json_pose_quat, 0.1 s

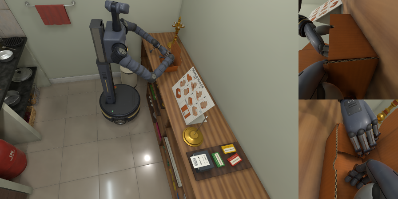R 553 58 18, 1 0 -100, 27 96 0, 44, tips 15 18 125, 21 77 126, 4 77 125, -13 77 122, -27 80 109. L 576 199 36, 79 8 -61, -21 97 -14, 26, tips 14 -35 125, 21 -79 126, 4 -73 126, -13 -68 121, -30 -57 110. Base. Camera 189 -1263 1186, 9 59 -80, 100 -6 7
{"right": {"position": [0.553, 0.058, 0.018], "rotation": [0.002, 0.137, 0.991, 0.001], "gripper": 0.044, "thumb": [0.015, 0.018, 0.125], "index": [0.021, 0.077, 0.126], "middle": [0.004, 0.077, 0.125], "ring": [-0.013, 0.077, 0.122], "little": [-0.027, 0.080, 0.109]}, "left": {"position": [0.576, 0.199, 0.036], "rotation": [0.439, -0.124, 0.890, -0.016], "gripper": 0.026, "thumb": [0.014, -0.035, 0.125], "index": [0.021, -0.079, 0.126], "middle": [0.004, -0.073, 0.126], "ring": [-0.013, -0.068, 0.121], "little": [-0.030, -0.057, 0.110]}, "base": [0.000, 0.000, 0.000]}

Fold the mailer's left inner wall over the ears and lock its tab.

{"right": {"position": [0.552, 0.056, 0.005], "rotation": [0.000, 0.138, 0.990, 0.003], "gripper": 0.051, "thumb": [0.017, 0.010, 0.126], "index": [0.022, 0.078, 0.126], "middle": [0.004, 0.076, 0.125]}, "left": {"position": [0.577, 0.200, 0.024], "rotation": [0.435, -0.126, 0.892, -0.014], "gripper": 0.000, "thumb": [0.018, -0.061, 0.113], "index": [0.020, -0.064, 0.123], "middle": [0.004, -0.065, 0.123], "ring": [-0.013, -0.069, 0.122], "little": [-0.026, -0.072, 0.109]}}
